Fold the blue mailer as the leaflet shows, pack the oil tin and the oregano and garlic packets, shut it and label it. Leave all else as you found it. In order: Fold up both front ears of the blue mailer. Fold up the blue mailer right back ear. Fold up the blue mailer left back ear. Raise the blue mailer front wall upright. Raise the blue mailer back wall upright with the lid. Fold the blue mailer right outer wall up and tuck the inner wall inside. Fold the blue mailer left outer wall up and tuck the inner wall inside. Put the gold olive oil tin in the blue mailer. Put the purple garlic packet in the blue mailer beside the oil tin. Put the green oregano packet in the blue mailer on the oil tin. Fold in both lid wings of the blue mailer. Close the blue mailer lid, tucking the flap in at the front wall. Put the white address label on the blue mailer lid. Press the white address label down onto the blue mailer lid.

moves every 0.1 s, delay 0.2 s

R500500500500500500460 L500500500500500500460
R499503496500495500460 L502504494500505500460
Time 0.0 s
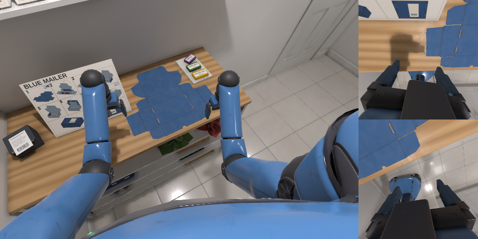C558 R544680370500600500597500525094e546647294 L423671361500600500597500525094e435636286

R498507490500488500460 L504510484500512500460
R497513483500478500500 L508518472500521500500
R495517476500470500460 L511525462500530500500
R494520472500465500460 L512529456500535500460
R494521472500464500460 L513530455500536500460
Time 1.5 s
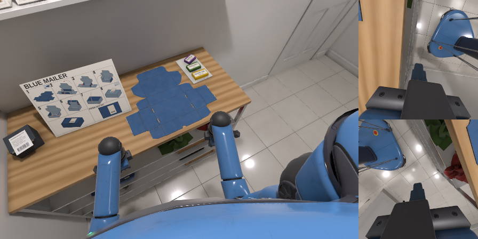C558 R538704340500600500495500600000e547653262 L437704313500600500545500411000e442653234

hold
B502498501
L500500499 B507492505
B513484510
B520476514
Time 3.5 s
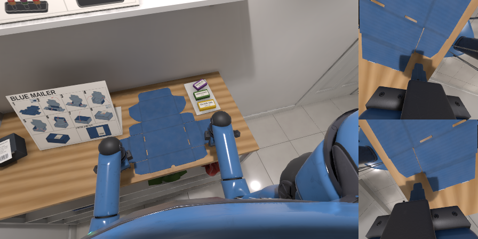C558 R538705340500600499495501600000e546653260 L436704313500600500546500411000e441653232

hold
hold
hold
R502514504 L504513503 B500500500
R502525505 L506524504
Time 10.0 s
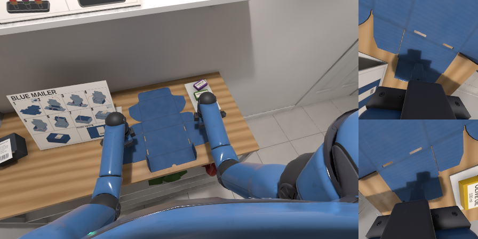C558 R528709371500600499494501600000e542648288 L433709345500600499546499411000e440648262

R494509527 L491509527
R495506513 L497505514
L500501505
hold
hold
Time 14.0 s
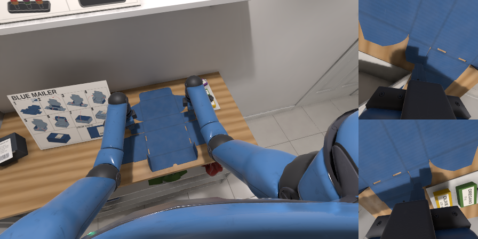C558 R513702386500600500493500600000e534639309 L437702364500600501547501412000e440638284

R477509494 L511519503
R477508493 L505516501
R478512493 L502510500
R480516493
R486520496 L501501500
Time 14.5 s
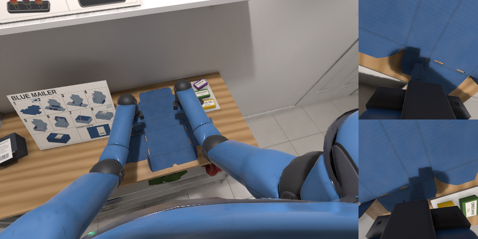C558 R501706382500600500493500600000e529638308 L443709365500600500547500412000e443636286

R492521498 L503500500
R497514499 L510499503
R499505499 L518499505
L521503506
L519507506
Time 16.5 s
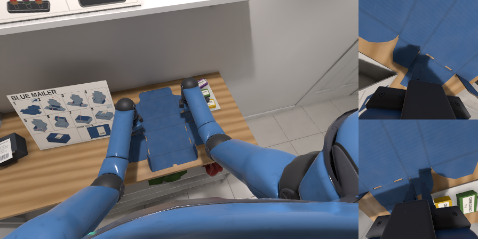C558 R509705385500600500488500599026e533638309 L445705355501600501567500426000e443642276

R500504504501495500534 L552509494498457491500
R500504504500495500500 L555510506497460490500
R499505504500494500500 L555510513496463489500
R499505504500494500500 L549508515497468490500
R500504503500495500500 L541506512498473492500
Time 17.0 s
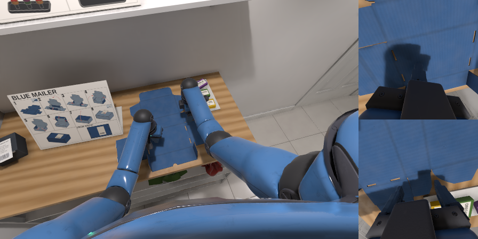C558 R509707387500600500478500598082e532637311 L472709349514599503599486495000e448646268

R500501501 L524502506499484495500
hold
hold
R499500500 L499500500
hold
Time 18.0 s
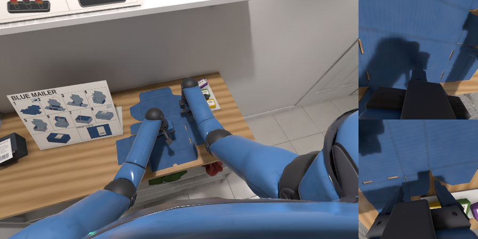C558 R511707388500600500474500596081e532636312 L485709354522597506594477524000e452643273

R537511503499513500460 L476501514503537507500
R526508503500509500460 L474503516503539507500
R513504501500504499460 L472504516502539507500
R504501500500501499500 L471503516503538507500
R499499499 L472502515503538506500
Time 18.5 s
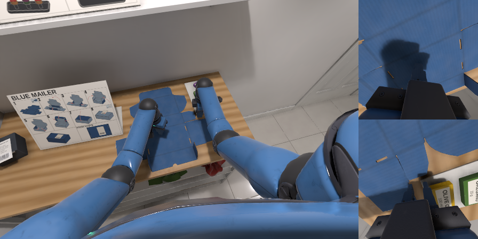C558 R527710390499600500492500600019e538637312 L472709361513599499592488463000e451639282

L473502515503537506500
L479501513502530505500
L486501509502520504500
L493500505501510502500
L498500500500503501500
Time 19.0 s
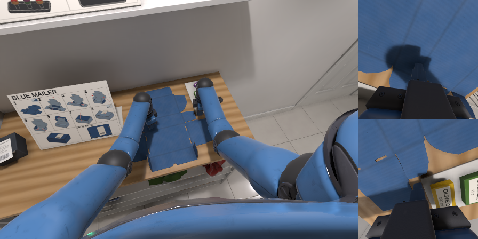C558 R527710390500600500492500600000e539637312 L459710369502600499552498415000e449632293

hold
hold
hold
hold
R498507499501501500500 L499508500501501500500
R496512498 L498516499501501501500
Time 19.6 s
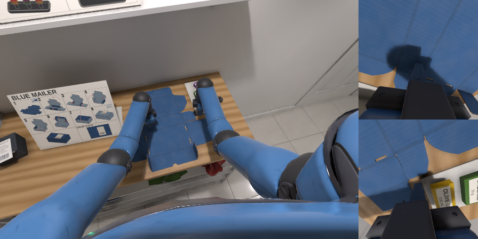C558 R527710390500600500492500600000e539637312 L458710370501600499548499412000e449631293

R497509497 L499516499
R499503499 L500512500
R498504500 L500512499
R496508501
R494507502
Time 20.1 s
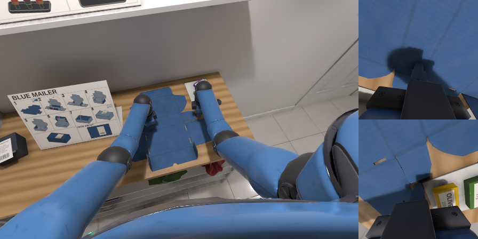C558 R526714390500600501493499600000e538637313 L458714371500600501547501412000e449630296

R493503501
R495500501
R495497501500500498500
R495492501502500494500
R494487501503500489500
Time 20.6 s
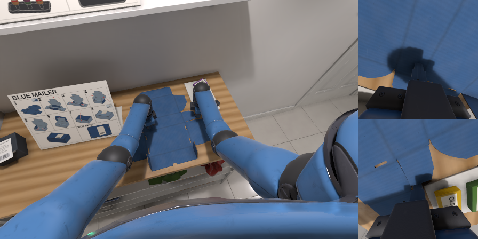C558 R524715389501600501493499600000e537637313 L457714371499600501547501412000e449629296

R492484500504500485500
R492486500504500485500
R498498502501500495500
R505511504497500507500
R507518505495500514500
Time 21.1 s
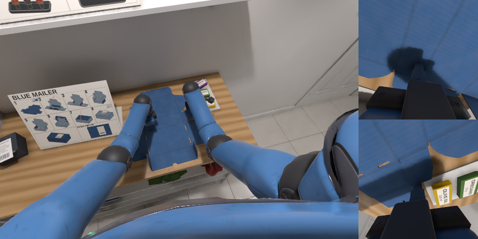C558 R523707389523597508493494600000e532639310 L457714371499600501547501412000e449629297

R504519504495500515500
R499514502496500512500
R495506501498500508500
R494497501499500504500
R493491501
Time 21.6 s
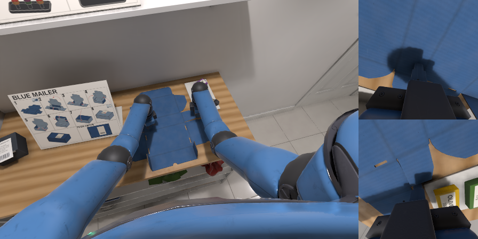C558 R524714389503600501493499600000e537637313 L457714371499600501547501412000e449629296

R491486500
R487483499
R484482498
R483484497
R488492499
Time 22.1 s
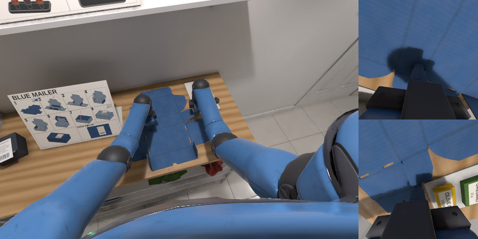C558 R522708389500600501493499600000e537638312 L457714371499600501547501412000e449629297

hold
hold
hold
R490498500
R481495497
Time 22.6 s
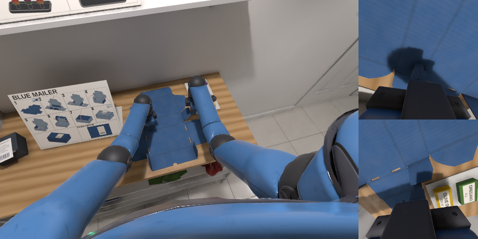C558 R517703387500600501493499600000e535639310 L457714371499600501547501412000e449629297

R478502496
R478510496
R477512496
R477510496
R477513496
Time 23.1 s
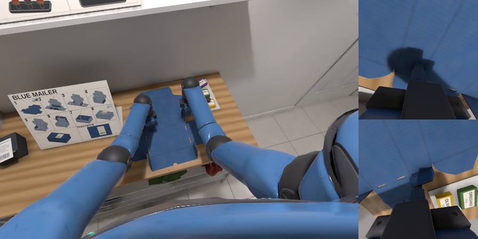C558 R509703385500600501493499600000e532639309 L458714371500600501547501412000e449629297

R480518497
R486522498
R491523500
R496517501
hold
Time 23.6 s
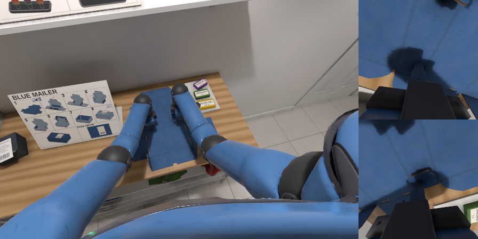C558 R498711382500600501493499600000e528638309 L457714371500600501547501412000e449629297

R499508502
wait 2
R499507502
R499506502
R499503502
R502494503
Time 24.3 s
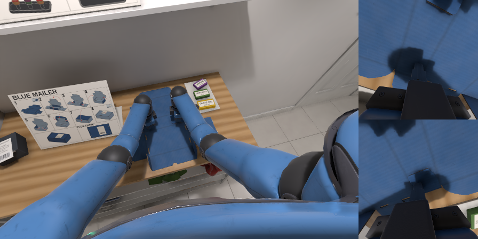C558 R497713382500600501493499600000e527637311 L457714372499600501547501412000e449629297

R507483504
R515479507
R523483509 L499510499
R531491511 L500503499
R534497513 L500495499
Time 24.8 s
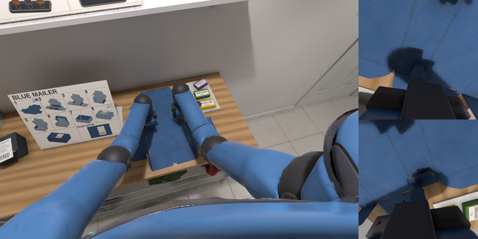C558 R501706383500600501493499600000e529638309 L458714371500600501547501412000e449629297

R522499508 L500494499
hold
R500499498
hold
hold
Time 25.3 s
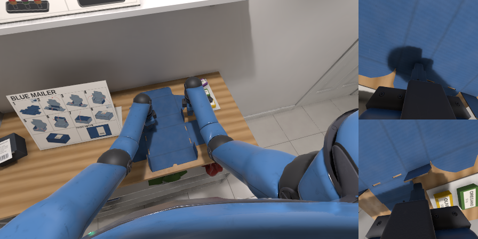C558 R513704385500600500493500600000e534639307 L457713369500600500547500412000e449631292

hold
hold
R500501501 L500501501
R500501501
R500500500
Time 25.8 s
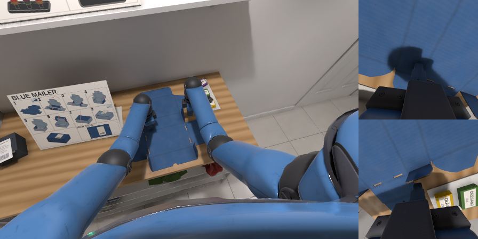C558 R513704385500600500493500600000e534639308 L458713369500600500547500412000e449631293

hold
hold
R499501501500497500540 L495494499
R498503503500494500540 L488489498
R497503504500494500540 L480489495
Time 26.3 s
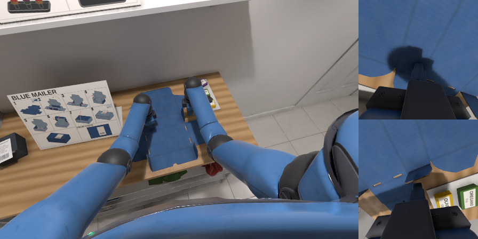C558 R513704386500600500493500600000e534639309 L458713370500600500547500412000e449631294

R497502503500494500540 L473492493
R497502503500493500540 L470496491
R497502503500493500540 L470498491
R497502504500493500540 L470499491
R496504503500494500528 L470500491500500500500
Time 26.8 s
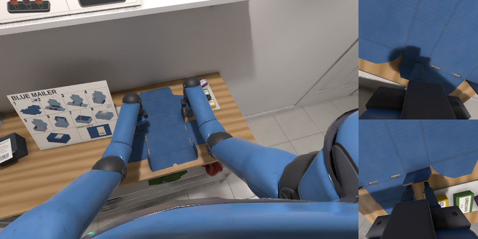C558 R512705387500600500481500598039e533637311 L446708367500600500547500412000e444635288

R487508499500496500500 L472502492
R477512494 L475503493
R477514493 L481505494
R483513495 L487506496
R491508497 L494504498
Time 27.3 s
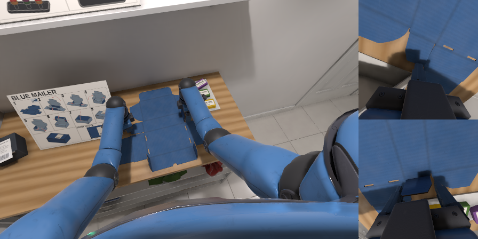C558 R506709388500600500473500596081e530635313 L430709362500600500547500412000e438638283

hold
hold
hold
hold
hold
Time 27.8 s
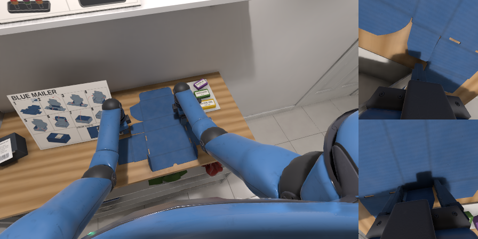C558 R501713386500600500473500596081e528634313 L427710361500600500547500412000e436639283

hold
R500499499 L499499499
hold
hold
hold
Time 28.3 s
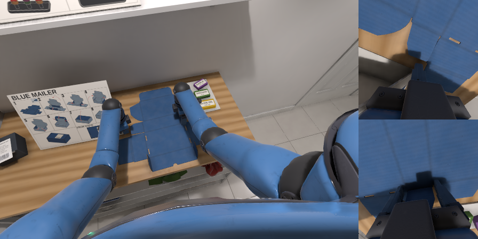C558 R501713386500600500473500596081e528634313 L427710361500600500547500412000e437639283

R501503501 L502505501
R501507501 L502510501
R501509501 L502510501
R501509500 L502508501
R501510499 L503505502
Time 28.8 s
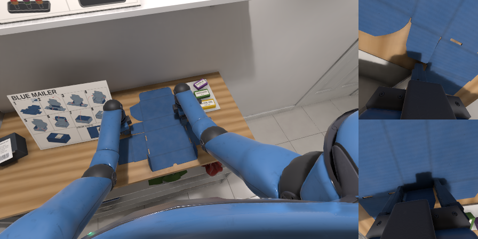C558 R501714387500600500473500596081e528634314 L427713362500600500547500412000e437638283

L505502503
L505496503
L504490503
L506484503
L510482504
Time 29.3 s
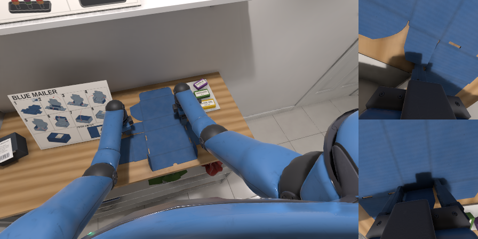C558 R501714387500600500473500596082e527633316 L429713363500600501547501412000e437638285

L514481506
L517482507499500499500
L520486508
L521491508
L522501508
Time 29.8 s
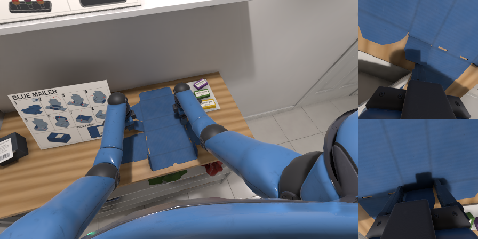C558 R501714388500600500473500596082e527633316 L436703364500600500547500412000e439638285

L522510508
L523511509
L523510509
L522513508
L520518507
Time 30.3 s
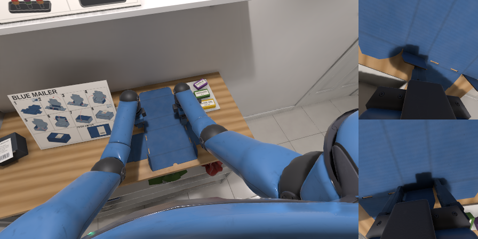C558 R501714388500600500473500596082e527633316 L448704368500600500547500412000e444636289

L514522506
L508522505
L504514503
R501509499 L501503502
R501504500 L497493501
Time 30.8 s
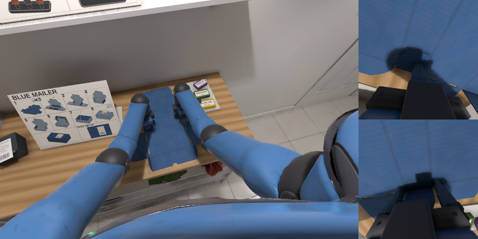C558 R501714388500600500473500596081e527633316 L455713370500600500547500412000e448631295

R501497500 L493483499
R506487501 L485478496
R509479502 L478480493
R507484500 L472487491
L473495488500498500500
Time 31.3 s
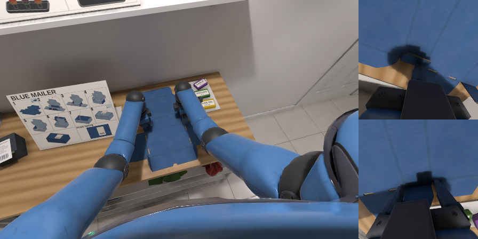C558 R503711386500600500473500596081e528634313 L451706368501600500547500412000e446634289

L490499477500489500500
L511502465500478500500
L528504461500466498500
L539506464500458495500
L547508477499456493500
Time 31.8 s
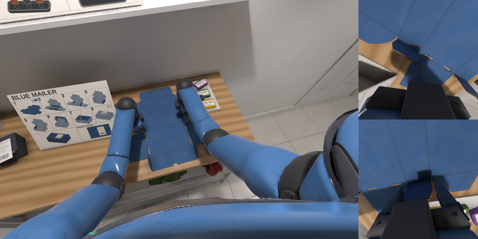C558 R505708387500600500473500596081e530635312 L447704356501600500566500425000e444642278

L552510493498457491500
L554510506497460489500
L555510514497463489500
L550508515497467490500
R500500500 L542506512498473491500
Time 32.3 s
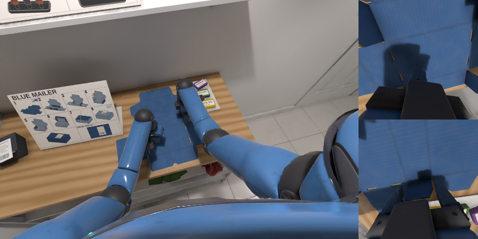C558 R504708387500600500473500596081e529635313 L474709350515599504599485495000e448646269

L524503506499485495500
L508500502500495498500
hold
hold
hold
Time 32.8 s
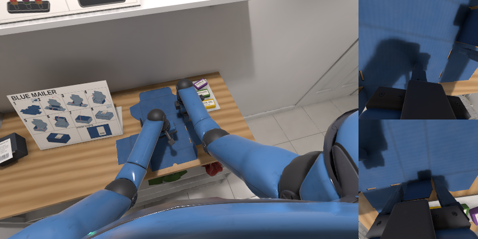C558 R504708387500600500473500596081e529635313 L488711354523597507593476527000e453643273

hold
L500500501
R501500500
hold
R500500500 L500500500
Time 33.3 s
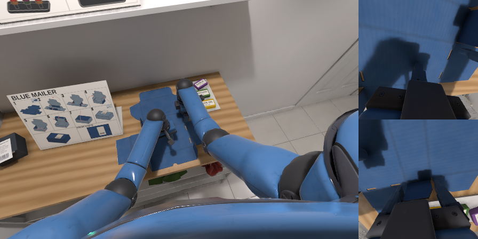C558 R504708387500600500473500596081e529635312 L488711354523597507593476526000e453643273

hold
hold
R500500501 L501506501
R501500501 L501513501
R501500498 L501517501
R502500495 L502519501
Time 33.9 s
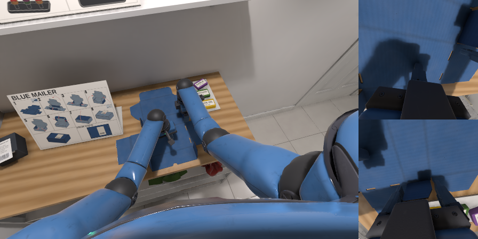C558 R504708388500600500473500596081e529635313 L488713354523597507593476526000e453643274

R502497494 L502520500
R503493496
R504492493 L501520500498500501500
R505491490
R506490486
